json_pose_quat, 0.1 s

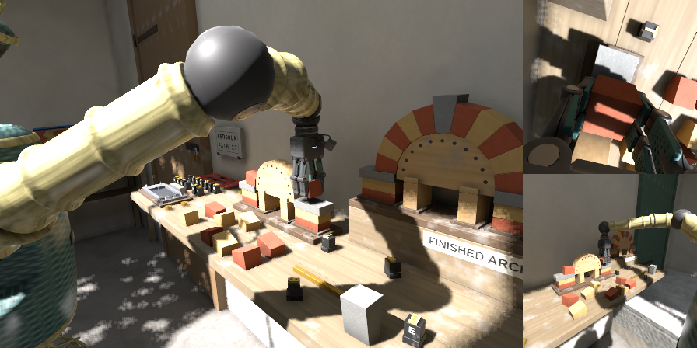R 805 -156 989, 0 0 -100, -99 -14 0, 48. Camera 297 -892 1246, 43 87 -23, 89 -46 -7
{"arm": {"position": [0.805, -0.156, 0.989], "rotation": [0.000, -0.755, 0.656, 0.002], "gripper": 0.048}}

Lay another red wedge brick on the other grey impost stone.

{"arm": {"position": [0.810, -0.155, 0.989], "rotation": [0.003, -0.755, 0.655, -0.001], "gripper": 0.036}}
